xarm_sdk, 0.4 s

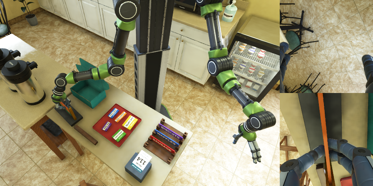R 62 -693 928, -3 5 -100, -50 87 6, 0, tips 0 -9 144, 12 8 146, -12 8 146. L 727 220 1056, 48 0 -88, -88 0 -48, 126, tips 0 75 145, 12 -74 147, -12 -74 147. Base. Camera 914 -415 1977, -60 19 -77, 30 95 0
right.set_servo_cartesian([62.1, -693.1, 928.1, 176.6, -0.3, -150.2])
right.set_gripper_position(0)
right.move_thumb(0.0, -8.7, 144.3)
right.move_index(11.5, 8.3, 145.8)
right.move_middle(-11.5, 8.4, 145.9)
left.set_servo_cartesian([726.8, 219.9, 1056.1, -151.5, 0.0, -90.0])
left.set_gripper_position(850)
left.move_thumb(0.0, 75.2, 145.4)
left.move_index(11.5, -74.1, 146.5)
left.move_middle(-11.5, -74.1, 146.5)
base.move(0.0, 0.0, 0.0)

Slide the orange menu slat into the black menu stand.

right.set_servo_cartesian([62.4, -693.0, 931.1, 176.6, -0.3, -150.2])
right.set_gripper_position(58)
right.move_thumb(0.0, -12.4, 144.7)
right.move_index(11.5, 13.7, 145.6)
right.move_middle(-11.5, 13.8, 145.6)
left.set_servo_cartesian([726.8, 219.6, 1056.3, -151.4, 0.0, -90.0])
base.move(-0.1, 0.0, 0.0)
